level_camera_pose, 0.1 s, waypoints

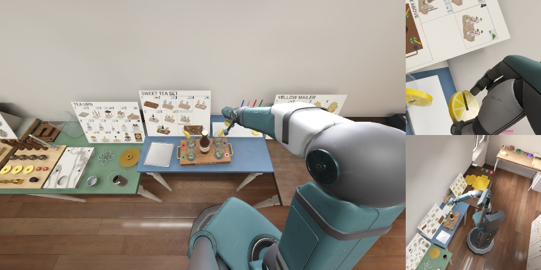R 142 584 464, 24 95 19, -45 -6 89, 32, tips 15 14 125, 15 78 125, 6 43 71. Base. Head 44 57. Camera 792, 0 84 54, 100 0 0
R536646366524595519455494589032t500500500i500500500m500500500 B500500500 E500500

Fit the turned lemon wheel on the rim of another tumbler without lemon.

R520628351536579550417503555029t500502500i500498500 E496500
